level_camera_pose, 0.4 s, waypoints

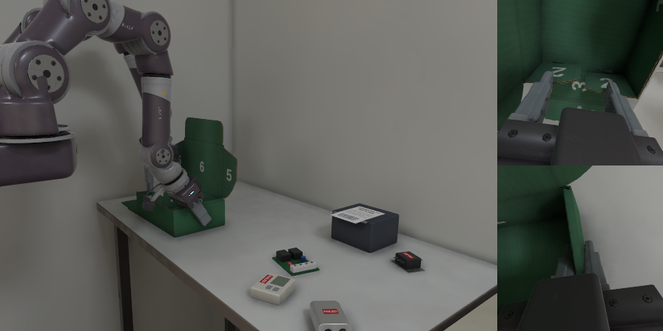R -121 341 998, 44 83 35, 62 0 -78, 14. L -263 295 1171, 1 100 1, -80 1 -60, 71. Base. Camera 375, 0 19 98, 100 0 0
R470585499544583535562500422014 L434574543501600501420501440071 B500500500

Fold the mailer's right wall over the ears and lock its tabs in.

R470588499544583535562500422009 L434577543499600500420499440073
